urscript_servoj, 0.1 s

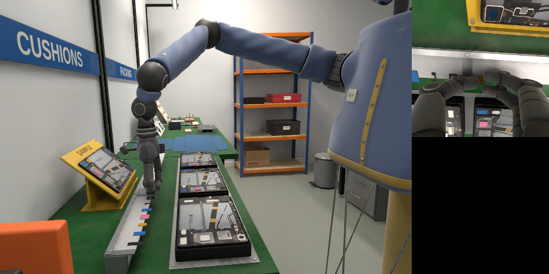R joints 111 15 -125 92 -61 21 -105, 812 -29 847, -3 0 -100, 1 -100 0, 5, tips 0 -14 158, 15 14 159, -15 14 160. Torso joints 602. Base. Camera 692 769 1163, -7 -98 -18, -100 7 -3
servoj([1.9450, 0.2632, -2.1779, 1.6071, -1.0628, 0.3652, -1.8289])
rq_move(246)
set_thumb([0.000, -0.014, 0.158])
set_index([0.015, 0.014, 0.159])
set_middle([-0.015, 0.014, 0.160])
set_torso([0.602])
set_base([0.000, 0.000, 0.0000])

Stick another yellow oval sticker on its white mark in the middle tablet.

servoj([1.9611, 0.2617, -2.1860, 1.6124, -1.0556, 0.3789, -1.8151])
rq_move(249)
set_index([0.015, 0.013, 0.160])
set_middle([-0.015, 0.012, 0.160])
set_torso([0.601])
set_base([0.000, 0.000, 0.0004])
